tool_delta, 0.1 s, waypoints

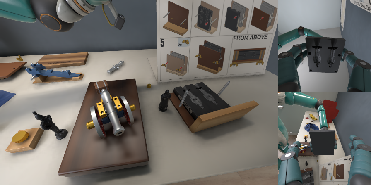R 77 -152 243, -89 45 7, -5 -25 97, 126, tips 0 -75 145, 12 74 147, -12 74 147. L 34 -61 255, 92 -39 -8, -2 -24 97, 87, tips 0 53 146, 12 -51 147, -12 -51 147. Base. Head 20 45. Camera 224, 0 71 71, 100 0 0

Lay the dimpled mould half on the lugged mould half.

R499500500501500499500t500500500i500500500m500500500 L498502511499493500485t500472498i500521499m500521499 B500500500 E499499
